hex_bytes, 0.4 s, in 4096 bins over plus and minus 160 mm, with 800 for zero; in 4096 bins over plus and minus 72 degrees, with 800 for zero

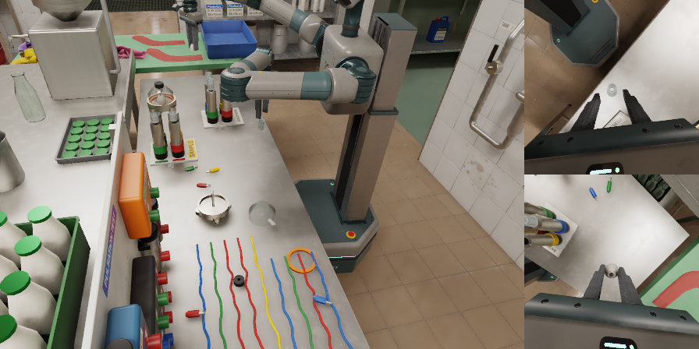R -316 630 1742, 0 100 0, -69 0 73, 31. L 27 803 1415, 0 100 0, -47 0 -88, 54. Base. Camera 888, 2 64 77, 100 -4 0

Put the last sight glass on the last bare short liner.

800800800800800800CB97FB7FD841800800800942800800800
